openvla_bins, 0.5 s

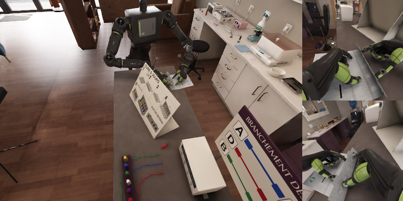R 143 -171 1207, 78 25 57, 22 75 -63, 63, tips 17 -7 125, 15 100 125, 6 44 74, -10 40 66, -21 39 59. L 204 -171 1229, -63 60 49, -23 -74 63, 47, tips 16 -6 124, 15 -92 125, 6 -44 74, -10 -40 66, -21 -39 60. Base. Camera 842, 0 -65 -76

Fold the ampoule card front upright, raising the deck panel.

124 129 128 128 125 130 157 127 128 128 128 128 128 128 128 128 128 128 128 128 128 128 128 128 128 128 128 128 136 129 132 128 128 128 128 128 128 128 128 128 128 128 128 128 128 128 128
